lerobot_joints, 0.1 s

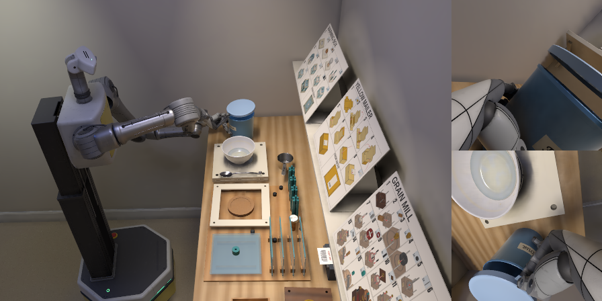R joints 102 14 -117 97 23 -51 -58, 676 207 177, 88 48 1, 1 0 -100, 0, tips 18 44 134, 18 56 136, 7 47 70, -11 45 61. L joints 12 19 -13 92 -4 -21 108, 739 260 64, 69 -69 -23, -71 -70 0, 104, tips 8 14 130, 25 -122 128, 7 -121 130, -11 -119 129. Torso joints 771. Base. Camera 520 -1621 1432, 6 78 -63, 99 -12 -6
{"right_j1.pos": 102.3, "right_j2.pos": 13.6, "right_j3.pos": -116.8, "right_j4.pos": 96.9, "right_j5.pos": 22.9, "right_j6.pos": -50.6, "right_j7.pos": -57.8, "right_grip.pos": 0, "right_thumb_x.pos": 17.5, "right_thumb_y.pos": 44.3, "right_thumb_z.pos": 133.8, "right_index_x.pos": 18.3, "right_index_y.pos": 55.9, "right_index_z.pos": 135.7, "right_middle_x.pos": 6.8, "right_middle_y.pos": 47.2, "right_middle_z.pos": 69.8, "right_ring_x.pos": -10.8, "right_ring_y.pos": 45.1, "right_ring_z.pos": 61.4, "left_j1.pos": 11.8, "left_j2.pos": 18.8, "left_j3.pos": -13.0, "left_j4.pos": 92.0, "left_j5.pos": -4.5, "left_j6.pos": -20.9, "left_j7.pos": 107.8, "left_grip.pos": 100, "left_thumb_x.pos": 8.4, "left_thumb_y.pos": 13.5, "left_thumb_z.pos": 130.3, "left_index_x.pos": 24.8, "left_index_y.pos": -122.5, "left_index_z.pos": 127.8, "left_middle_x.pos": 6.9, "left_middle_y.pos": -121.5, "left_middle_z.pos": 130.4, "left_ring_x.pos": -11.2, "left_ring_y.pos": -118.8, "left_ring_z.pos": 128.5, "t1.pos": 771.4, "forward.pos": 0.0, "left.pos": 0.0, "turn_left.pos": 0.0}

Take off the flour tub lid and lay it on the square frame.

{"right_j1.pos": 104.2, "right_j2.pos": 14.5, "right_j3.pos": -116.0, "right_j4.pos": 98.2, "right_j5.pos": 24.7, "right_j6.pos": -50.5, "right_j7.pos": -58.4, "right_grip.pos": 0, "right_thumb_x.pos": 20.4, "right_thumb_y.pos": 72.7, "right_thumb_z.pos": 120.2, "right_index_x.pos": 23.7, "right_index_y.pos": 25.5, "right_index_z.pos": 119.6, "right_middle_x.pos": 6.8, "right_middle_y.pos": 48.3, "right_middle_z.pos": 67.7, "right_ring_x.pos": -10.8, "right_ring_y.pos": 46.5, "right_ring_z.pos": 60.5, "left_j1.pos": 11.7, "left_j2.pos": 18.8, "left_j3.pos": -12.9, "left_j4.pos": 92.0, "left_j5.pos": -4.5, "left_j6.pos": -20.9, "left_j7.pos": 107.8, "left_grip.pos": 100, "left_thumb_x.pos": 1.5, "left_thumb_y.pos": -14.3, "left_thumb_z.pos": 132.4, "left_index_x.pos": 23.6, "left_index_y.pos": -105.8, "left_index_z.pos": 132.4, "left_middle_x.pos": 7.2, "left_middle_y.pos": -108.0, "left_middle_z.pos": 132.9, "left_ring_x.pos": -10.2, "left_ring_y.pos": -109.8, "left_ring_z.pos": 131.5, "t1.pos": 771.4, "forward.pos": 0.0, "left.pos": 0.0, "turn_left.pos": 0.0}
